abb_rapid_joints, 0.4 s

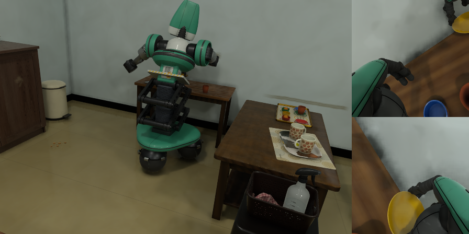R joints 101 4 -84 64 50 -55 37, 695 125 565, 0 0 -100, 86 51 0, 85, tips 15 -2 125, 24 97 127, 6 97 126, -10 42 58, -22 41 53. L joints 29 48 3 130 34 -86 32, 553 303 628, 1 1 -100, -99 -11 -1, 67, tips 15 -6 124, 24 -88 125, 6 -88 125, -10 -40 66, -21 -39 60. Torso joints 15. Base. Camera -1825 -751 1183, 87 32 -38, 37 -92 8
T_ROB_R: MoveAbsJ [100.8,3.8,-84.0,64.4,49.7,-54.7,37.2], vmax, fine, tool0;
T_ROB_R: g_MoveTo 84.8;
T_ROB_R: Set_thumb [15.2,-2.3,125.4];
T_ROB_R: Set_index [23.6,97.5,126.8];
T_ROB_R: Set_middle [6.2,97.4,126.0];
T_ROB_R: Set_ring [-10.4,42.1,57.5];
T_ROB_R: Set_little [-21.7,41.0,52.6];
T_ROB_L: MoveAbsJ [29.1,47.9,2.5,130.5,34.4,-86.0,32.4], vmax, fine, tool0;
T_ROB_L: g_MoveTo 66.8;
T_ROB_L: Set_thumb [14.8,-5.8,124.4];
T_ROB_L: Set_index [23.8,-87.6,125.4];
T_ROB_L: Set_middle [6.3,-87.6,125.4];
T_ROB_L: Set_ring [-9.9,-40.2,65.7];
T_ROB_L: Set_little [-21.4,-39.0,59.6];
Set_torso [15.0];
Set_base [0.0,0.0,0.0];

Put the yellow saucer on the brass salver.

T_ROB_R: MoveAbsJ [102.1,18.9,-83.1,80.8,48.7,-60.2,44.9], vmax, fine, tool0;
T_ROB_R: g_MoveTo 69.8;
T_ROB_R: Set_thumb [15.8,2.9,126.3];
T_ROB_R: Set_index [23.6,97.3,126.3];
T_ROB_R: Set_middle [6.2,97.2,126.0];
T_ROB_R: Set_ring [-10.6,42.3,57.3];
T_ROB_R: Set_little [-20.9,40.2,53.3];
T_ROB_L: MoveAbsJ [29.1,47.9,2.6,130.5,34.4,-86.0,32.4], vmax, fine, tool0;
T_ROB_L: g_MoveTo 67.0;
T_ROB_L: Set_index [23.8,-87.8,125.4];
T_ROB_L: Set_middle [6.2,-87.8,125.4];
T_ROB_L: Set_ring [-10.0,-40.4,65.4];
T_ROB_L: Set_little [-20.7,-39.3,59.0];
Set_base [-0.1,0.1,0.0];
